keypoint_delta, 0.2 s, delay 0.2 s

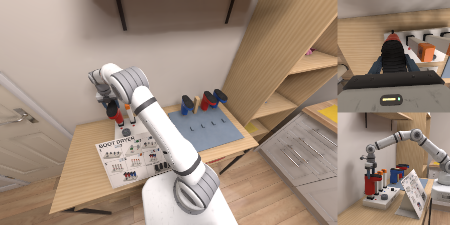R -379 543 555, 0 100 0, 96 0 30, 62. Base. Head -17 47. Camera 792, 0 73 68, 100 0 0

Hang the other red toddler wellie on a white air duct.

R501501500487500496512500504 B500500500
